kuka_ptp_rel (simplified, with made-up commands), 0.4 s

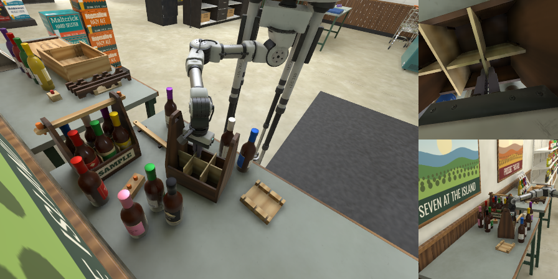R joints 69 90 -98 93 -91 82 35, 741 -213 95, 0 0 -100, -20 -98 0, 4. Torso joints 672. Base. Camera 1233 -78 667, -71 -13 -69, -26 96 9

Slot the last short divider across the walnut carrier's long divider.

GRIP(41.7)
